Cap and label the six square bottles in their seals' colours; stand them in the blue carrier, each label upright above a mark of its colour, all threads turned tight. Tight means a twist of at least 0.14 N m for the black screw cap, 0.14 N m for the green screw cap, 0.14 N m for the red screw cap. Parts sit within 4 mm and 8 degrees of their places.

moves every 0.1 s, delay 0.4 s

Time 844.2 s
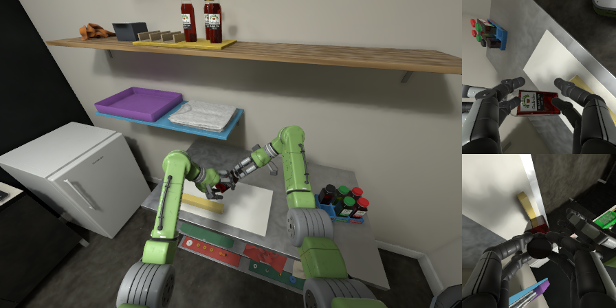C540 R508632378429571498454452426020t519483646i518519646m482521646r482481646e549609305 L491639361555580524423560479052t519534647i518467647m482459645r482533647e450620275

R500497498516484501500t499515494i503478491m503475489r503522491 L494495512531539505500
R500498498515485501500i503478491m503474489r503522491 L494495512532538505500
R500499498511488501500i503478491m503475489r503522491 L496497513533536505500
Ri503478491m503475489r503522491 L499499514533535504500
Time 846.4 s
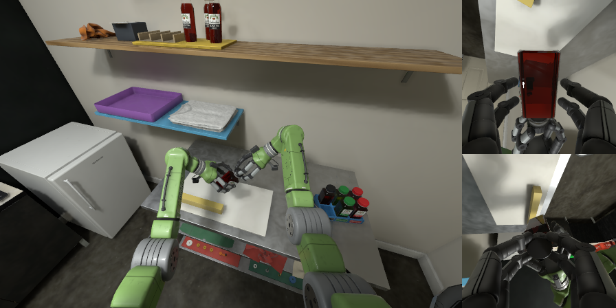C540 R508632378429571496492487401020t519483646i518519646m482521646r482481646e549611306 L495643377571568519484489598067t519542647i518459647m482458647r482542647e448624291

Ri503472486m503467483r503530485 Lt500495500
Ri503472486m503467483r503530485 Lt500495500i500505500m500505500r500495500
Rt499521491i503472487m503467484r503530486 Lt500495500i500505500m500505500r500495500
Ri503472487m503468484r503529486 Lt500495500i500505500m500505500r500495500
Ri503472487m503468484r503530486 Lt500495500i500505500m500505500r500495500
Ri503472487m503468484r503530486 Lt500495500i500501500m500505500r500495500
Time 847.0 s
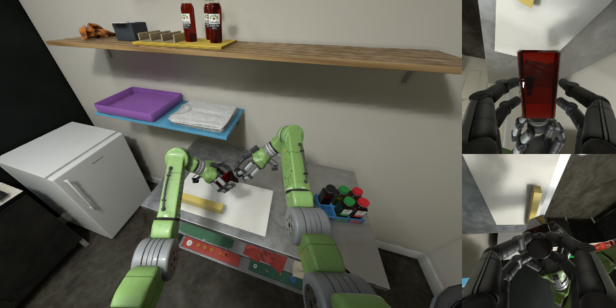C540 R507632378429571496492487401020t518483646i518519645m482521646r482481646e549611306 L495643377571568519484489598060t519538647i518462647m482461647r482538647e448624291

Ri503472487m503468483r503530485 Lt500499500i500502500m500501500r500499500
Ri503472487m503468483r503530485 Lt500492498i500514497m500513497r500487497
Ri503472487m503468483r503530485 Lt500483495i500527492m500526493r500475493
Ri503472487m503468484r503530486 Lt500476492i500535487m500534488r500466488
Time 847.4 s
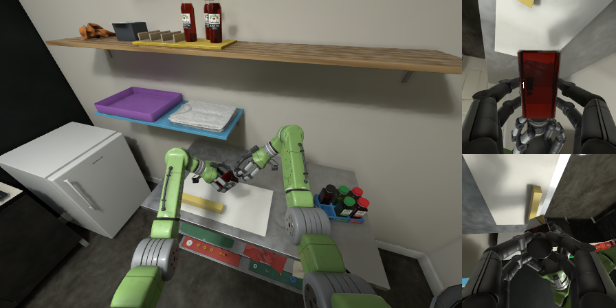C540 R507632378429571496492487401019t519484646i518519645m482521646r482481646e549611306 L495643377571568519484489598050t519532647i518466647m482467647r482533647e448624291

Ri503472487m503468484r503530486
R500498498493508500500i503472487m503468484r503530485 L500498498
R501499498483518500500i503472487m503468484r503530485
R501499498474527499500i503472487m503468484r503530485
R500499497469533499500i503472487m503468484r503530485
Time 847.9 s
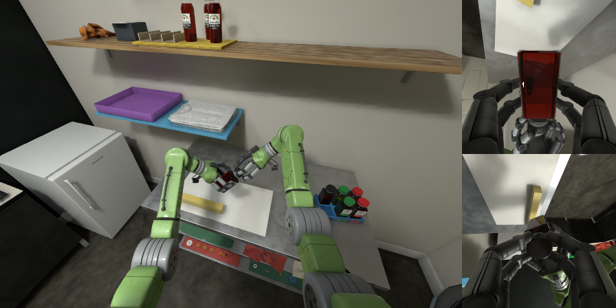C540 R507632378429571496492487401019t519484646i518519645m482520646r482481646e549611306 L495643377571568519484489598046t519530646i518468646m482469646r482531646e448624291

R500499497467536499500i503472487m503468484r503530486e500501498 L500499499501500500500e500498502
R500499497466537499500i503472487m503468484r503529486 Le500499500
R500499498465537499500i503472487m503468484r503529486
R499498498465536499500i503472487m503468484r503529486
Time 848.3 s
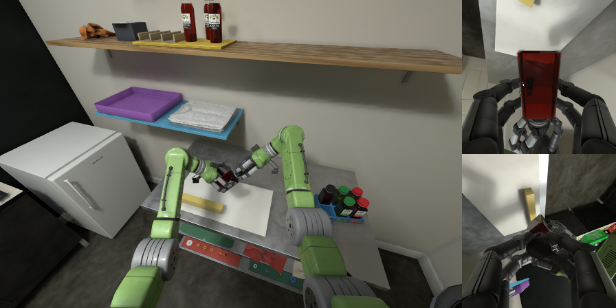C540 R508632378429571497464461415019t519484646i518519645m482521646r482481646e549610305 L495643377571568519484489598046t519530646i518468646m482469646r482531646e449624291

R499499498465536500500i503472487m503468483r503530485
R499498497466537499500i503472487m503468484r503529486
R499498497466537499500i503472487m503468484r504529486e499494498
R499498498466537499500i504472487m503468483r504529486
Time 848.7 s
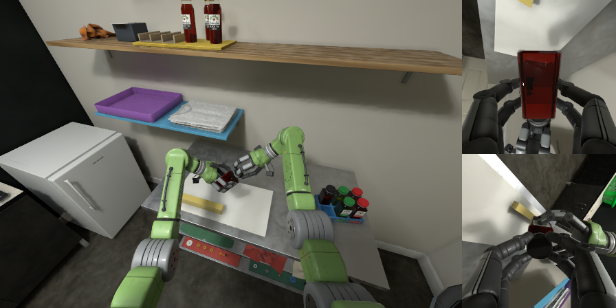C540 R508632377430572500430432480019t519484646i518519645m482520646r482481646e548608303 L495644377571568519484488598046t519530646i518468646m482469646r482531646e449624290

R499498498466537499500i504472487m503468483r504529486
R499498498466537499500i504472487m503468484r504529486
R500498499466537500500i504472487m503468484r504529486
R500498499466537500500i504472487m504468484r504529486
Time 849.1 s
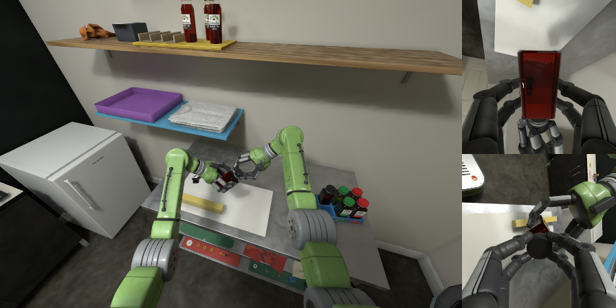C540 R507632377431573500434438542019t519484646i518519645m482521646r482481646e548606301 L495644377571568519485488598046t519530646i518468646m482469646r482531646e449624290

R499498499466537499500i504472487m504468484r504529486
R499498499466536499500t498520490i504472487m504468484r504529486e499489503
R499499499466537499500i504472487m504468484r504529486e499495504
R500499499466537499500i504472487m504468484r504529486e499498505
